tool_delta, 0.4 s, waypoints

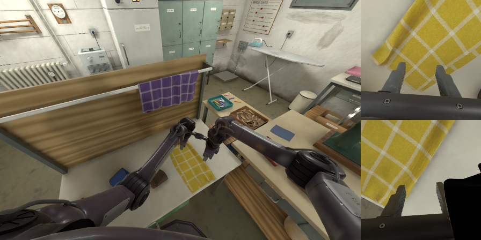R 155 664 365, -8 99 7, 39 -3 92, 50. L 18 664 440, -9 99 8, -39 4 -92, 50. Base. Head 9 45. Camera 1550, 0 71 71, 100 0 0

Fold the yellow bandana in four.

R512532516504489478500 L513510513495512477500 B500500500
